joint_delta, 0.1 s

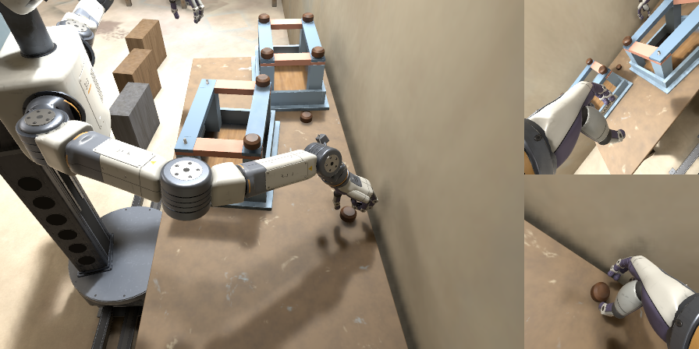R joints 86 40 -99 56 71 -48 39, 756 -374 56, 0 0 -100, 98 -22 1, 56, tips 15 11 124, 24 82 125, 7 82 125, -10 40 66, -21 39 60. L joints 61 85 -25 116 105 -86 0, 420 360 312, 0 0 -100, -83 56 0, 63, tips 15 -8 124, 24 -86 126, 6 -86 126, -10 -40 66, -21 -39 60. Torso joints 549. Camera 380 -898 821, 16 67 -73, 97 -24 -1

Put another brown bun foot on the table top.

R486493502486502508496501t500500500i500500500m500500500r500500499l500500500 L500500500500500500500501t500500500i500500500m500500500r500500500l499500500
